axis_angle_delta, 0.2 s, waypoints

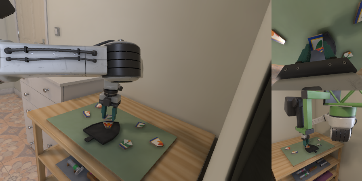R 806 -63 865, 1 -1 -100, 33 -95 1, 43. Base. Camera 263 -511 1270, 82 47 -33, 54 -83 14

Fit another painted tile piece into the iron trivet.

position: -3.7 0.1 0.0; rotation: 0.01 0.01 1.00 26.0; gripper: 3.8
base: 0.0 0.0 0.0
